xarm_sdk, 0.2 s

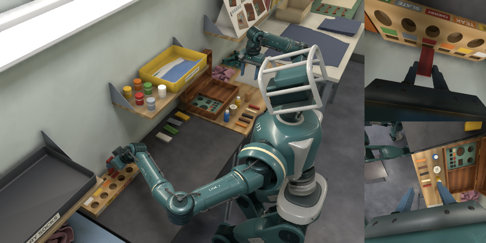R 311 -304 1082, 0 -1 -100, 100 -1 0, 58. L 622 366 906, 70 -1 -71, 0 100 -1, 35. Base. Camera -134 1045 1958, 40 -65 -65, -85 -52 0
right.set_servo_cartesian([311.1, -303.8, 1081.5, 179.9, 0.3, 89.6])
right.set_gripper_position(450)
left.set_servo_cartesian([621.9, 366.0, 906.4, -179.2, 44.5, -179.7])
left.set_gripper_position(269)
base.move(0.0, 0.0, 0.0)

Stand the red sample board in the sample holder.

left.set_servo_cartesian([633.5, 366.1, 904.4, -179.3, 44.6, -179.5])
left.set_gripper_position(185)
